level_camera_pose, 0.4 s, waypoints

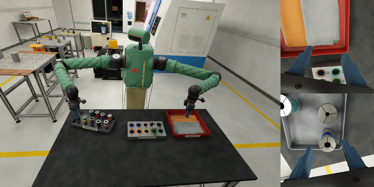R -461 777 818, 0 100 0, 2 0 -100, 54. L 420 689 786, 0 100 -1, -22 -1 -98, 56. Base. Camera 1747, 4 56 83, 100 -7 0
R385694455500600500502500400054 L605672446500600499478499402056 B500500500

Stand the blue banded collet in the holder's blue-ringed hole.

R383706455500600500502500400054
